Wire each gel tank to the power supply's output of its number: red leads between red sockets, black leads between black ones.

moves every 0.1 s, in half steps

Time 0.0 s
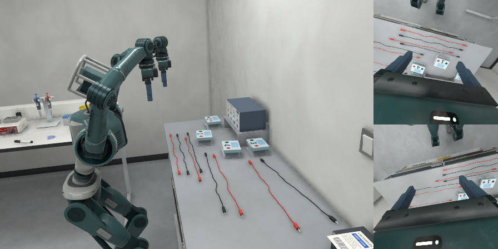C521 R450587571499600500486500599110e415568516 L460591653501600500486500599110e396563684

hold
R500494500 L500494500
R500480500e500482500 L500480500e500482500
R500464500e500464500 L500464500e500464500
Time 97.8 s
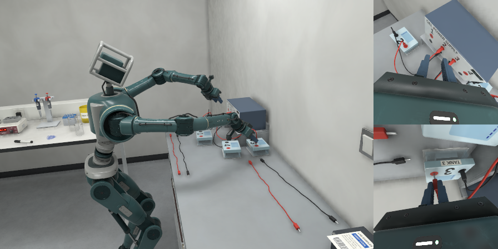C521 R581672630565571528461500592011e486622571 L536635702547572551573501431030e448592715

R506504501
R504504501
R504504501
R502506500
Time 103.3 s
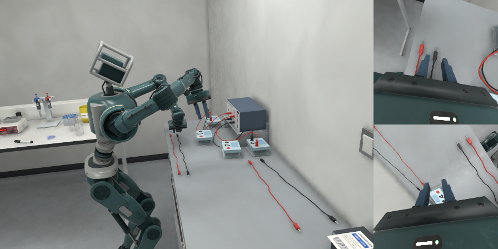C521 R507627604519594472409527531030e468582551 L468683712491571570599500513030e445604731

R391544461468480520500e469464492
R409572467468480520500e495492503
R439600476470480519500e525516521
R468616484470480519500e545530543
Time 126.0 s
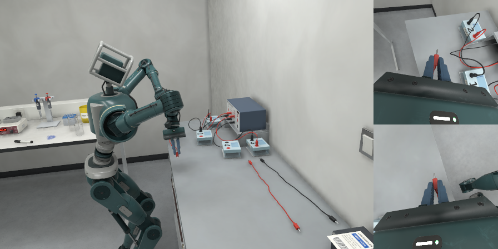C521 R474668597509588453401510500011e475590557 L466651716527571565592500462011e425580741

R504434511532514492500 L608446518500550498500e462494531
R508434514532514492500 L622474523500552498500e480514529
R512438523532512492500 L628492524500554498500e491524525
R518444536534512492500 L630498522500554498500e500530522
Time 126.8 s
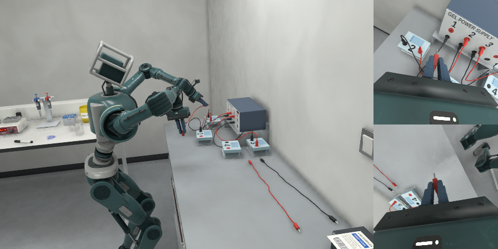C521 R484648615517599500405516528011e464586541 L521645725565571527538500408011e422588749

R540498569534512492500 L621524519500550498500e540546491
R538502566532512492500 L609538514500544498500
R534504557530512491500 L582544509500526498500
R526506546526510493500e507506505 L551544508500508498500
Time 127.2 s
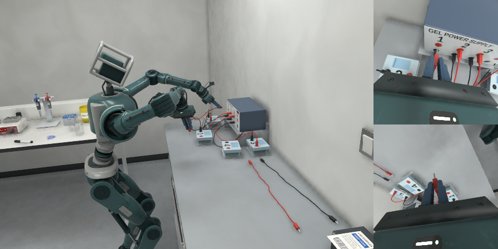C521 R492648628524595520410514540011e467589543 L541653728570571509514500401011e432598746

R512504523 L524528501
R503500507504500499500
R500500500
hold
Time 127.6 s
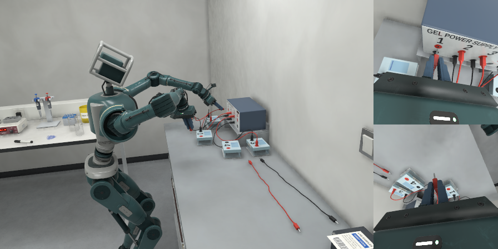C521 R493648630525594524410513542011e468589544 L543655728570571509514500401011e434601745

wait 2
L500502500
L500502500
L500502500
hold
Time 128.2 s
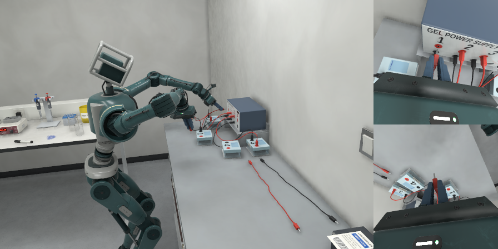C521 R493648630525594524410513541011e468589544 L543656728570571509514500401011e434601745

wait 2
L502500500
L506502499
L511502498
L512502500
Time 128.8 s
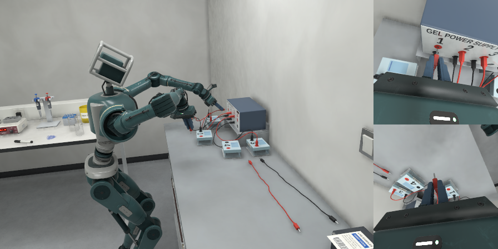C521 R493648630525594524410513541011e468589544 L544656728570571509514500401011e435602744

L510502500
L508502501
L506504501
L504506501
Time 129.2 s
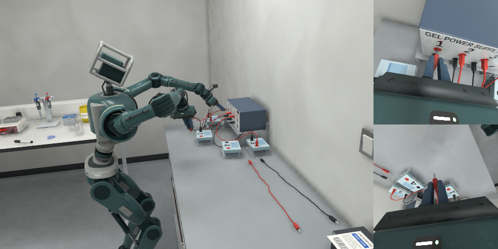C521 R493648630525594524410513541011e468589544 L546656728570571509514500401011e437603743

L504506499
L504504499
L506502501
L508502501
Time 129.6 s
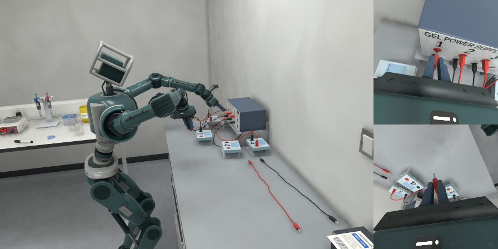C521 R493648630525594524410513541011e468589544 L547657728570571509514500401011e438604742

L510500502
L512500502
L514500503
L514498503500500498500
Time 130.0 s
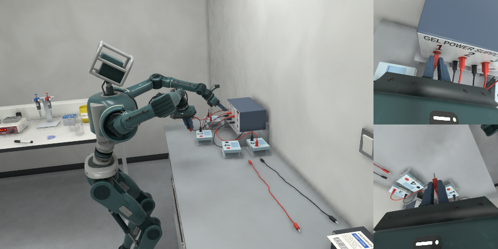C521 R493648630525594524410513541011e468589544 L549657728570571509514499401011e439605741

L514498503
L518498503501500496500
L522498504
L522496504
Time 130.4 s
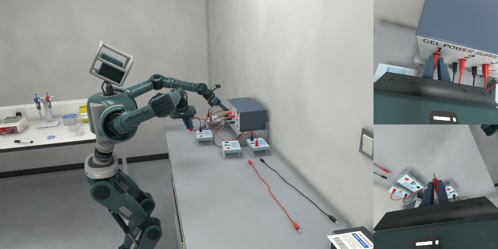C521 R493648630525594524410514541011e468589544 L550657728570571509513500401011e440606740

L522496504501500494500
L528496505
L531494506
L504504501500500500500
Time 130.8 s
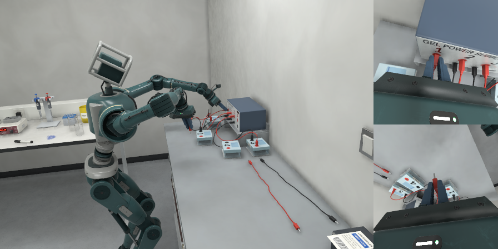C521 R492648630525594524410514541011e468589544 L550657728569572509514500401011e441606738

hold
hold
hold
hold
hold
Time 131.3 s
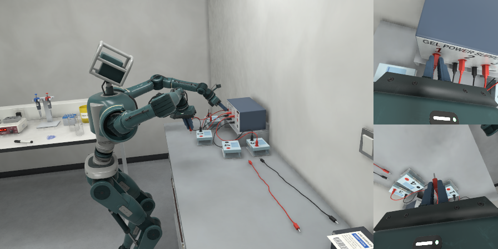C521 R493648630525594524410514541011e468589544 L550657728569572509514500401011e440606739

L502504498
L500504498
hold
hold
L500500500
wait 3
L500500500500500500514
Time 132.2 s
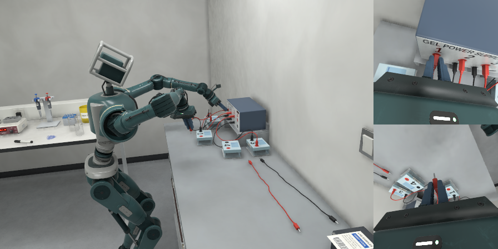C521 R493648630525594524410513541011e468589543 L550657728569572509514500401011e440606740

hold
hold
L500500500
R500486500502500500500 L492492499500498500500
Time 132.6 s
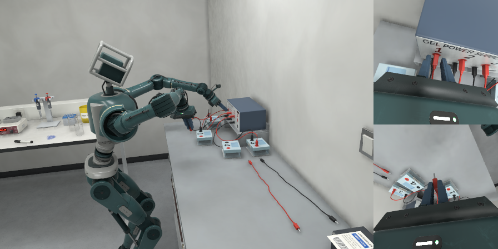C521 R493648630525594524410513541011e468589544 L550657728569572509514500401025e440606740

R500454502506502499500 L472472497500494500500
R504426513511506496500 L458452498500482500500
R510414543515506495500 L459440500500464500500
R519422573517506495500e508462546 L464440506500450502500
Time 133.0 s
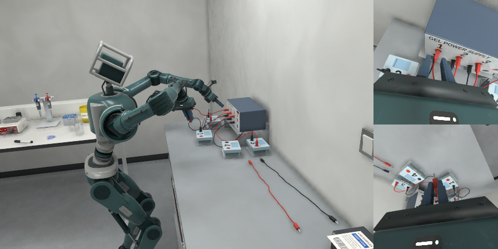C521 R494634634528591530412512545011e466585544 L543648728567571520529500404025e436597741

R528450601519508495500e519464571 L462442509500446502500
R531478616519508495500e529478585 L453448512500446500505
R532498620519506495500e532490589 L441462513500446500500
R531520616519506495500e531502585 L445474510500454500500
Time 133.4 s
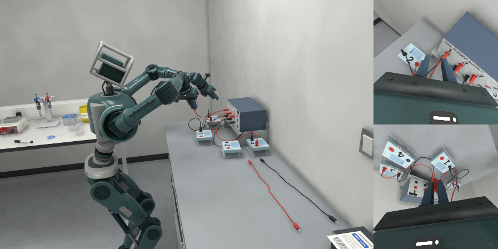C521 R501627658533585540415508552011e472580562 L532636730553571546565500424030e435588736

R527550603521508496500e528514577 L471488505500476500500
R522576579522508494500
R514600545520506494500
R505616517519506495500
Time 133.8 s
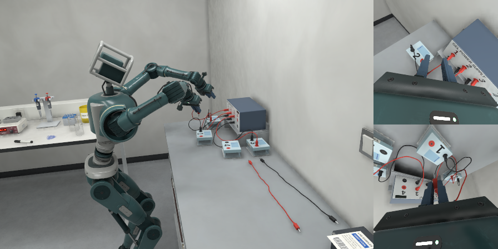C521 R506643676539577550418504557011e478585575 L528635731548571551573500431030e434586736

R501620504519506495500
R500608502515506497500
R498586502508504500500e521560506
R498556500e511536506
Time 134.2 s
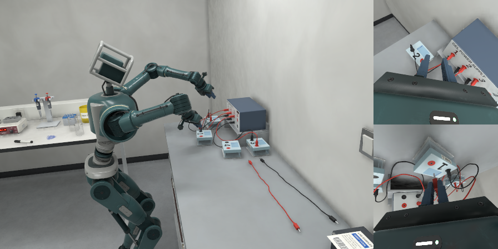C521 R506666677543571556421500561011e484599576 L528635731548571551573500431030e435586735

R498526498e504514501
hold
R500500500
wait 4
L500498500
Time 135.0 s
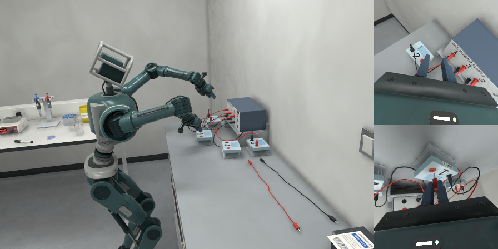C521 R506669676542571556420500561011e484601577 L528635731548571551572500431030e435586735

hold
hold
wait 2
R502504500
R504508501
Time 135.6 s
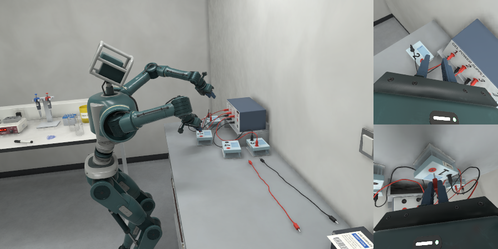C521 R506669676543571556420500561011e484602577 L528634731548571551572500431030e435586735

R504508499
R502508498
R502508500
R502508500
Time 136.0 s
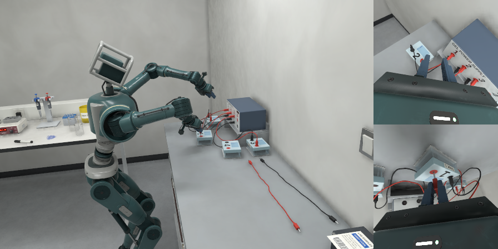C521 R507671676542571556420500561011e485603577 L528634731548571551572500431030e435586735

R502506500
R502506502
R503504505
R505504505
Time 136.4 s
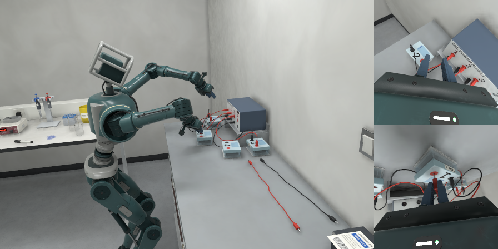C521 R507673677543571556420500561011e485604578 L528635731548571551572500431030e435586735

R504504503
R502504502
R500508500
R500512500
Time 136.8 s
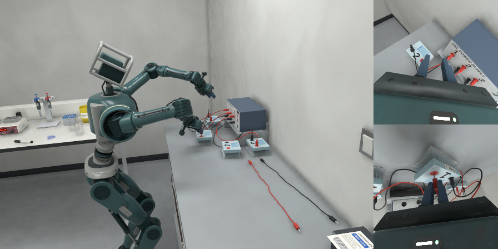C521 R508673677543571556420500561011e485604578 L528634731548571551572500431030e435586735

R500516500500500500500
R500522500
R500520500
R500514500
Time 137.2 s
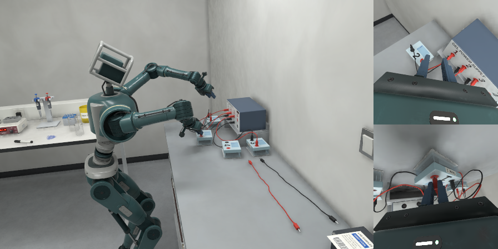C521 R507675677543571556420500561011e486607578 L528634731548571551572500431030e435586735

R500518498
R500520498497500504500
R498522498
R498522498
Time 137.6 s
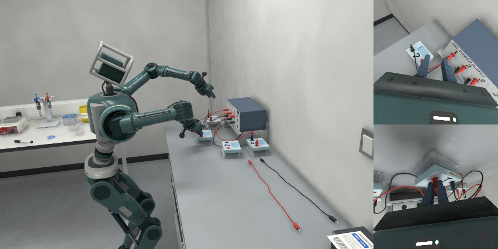C521 R507677677543571557420500560011e486608578 L528634731548571551573500431030e435586735

R498526498 L502502500
R498530498495500505500
R499536496
R497540495
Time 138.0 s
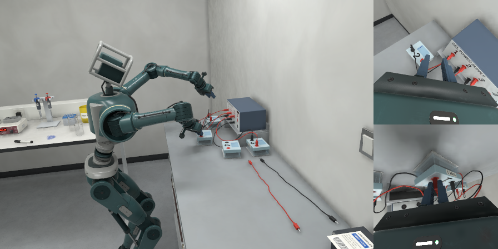C521 R507677677543570557420500560011e486608577 L528634731548571551573500431030e435586735

R504502501500500500500
hold
hold
hold
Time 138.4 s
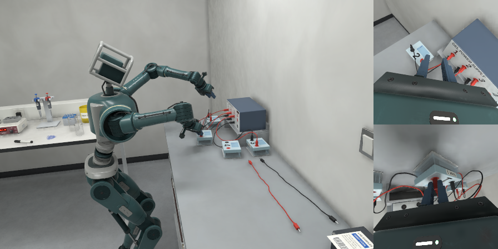C521 R507677677543570557420500560011e486609577 L528635731548571551573500431030e435586735

hold
hold
R502500500
R502498500
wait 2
R502498500500500500514
hold
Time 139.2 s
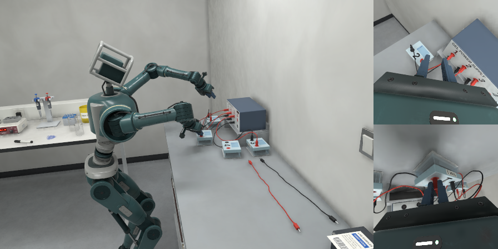C521 R508677677543570557420500560012e486608577 L528635731548571551572500431030e435586735

hold
hold
R496496497 L497500506500498500515
R487480483498498500500 L478500530500490500500
